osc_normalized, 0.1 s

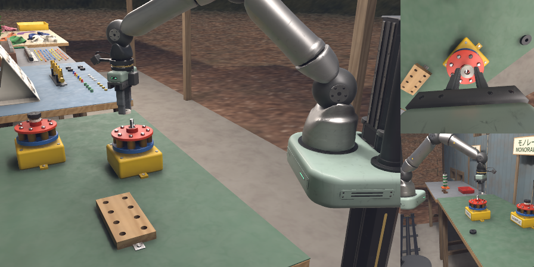R 635 -116 188, 1 0 -100, -27 -96 0, 32. Base. Camera 434 1013 527, -3 -94 -35, -100 3 0

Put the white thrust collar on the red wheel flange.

[-0.020, 0.016, -0.027, 0.000, 0.000, 0.000, 1.00, 0.000, 0.000, 0.000]
